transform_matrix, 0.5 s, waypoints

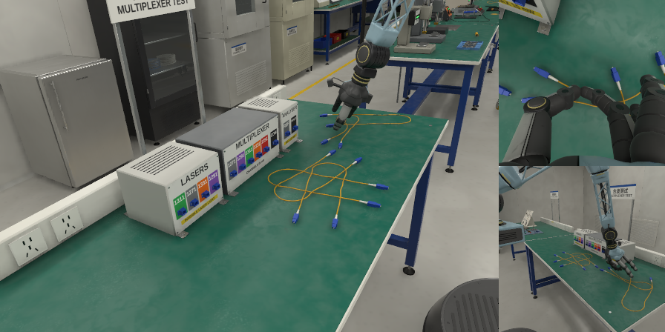R 661 -362 47, 38 -7 -92, -2 -100 7, 0, tips 0 -13 173, 30 108 170, 0 5 175, -30 108 169. Camera 515 1005 585, 31 -83 -46, -95 -32 -7
matrix: 0.925 -0.015 0.380 0.661 0.014 -0.997 -0.073 -0.362 0.380 0.073 -0.922 0.047; gripper: 0.000; thumb: 0.000 -0.013 0.173; index: 0.030 0.108 0.170; middle: 0.000 0.005 0.175; ring: -0.030 0.108 0.169

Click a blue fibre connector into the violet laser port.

matrix: 0.925 -0.015 0.379 0.661 0.012 -0.997 -0.070 -0.363 0.379 0.070 -0.923 0.062; gripper: 0.021; thumb: 0.000 -0.024 0.176; index: 0.030 0.125 0.157; middle: 0.000 0.022 0.179; ring: -0.030 0.125 0.157
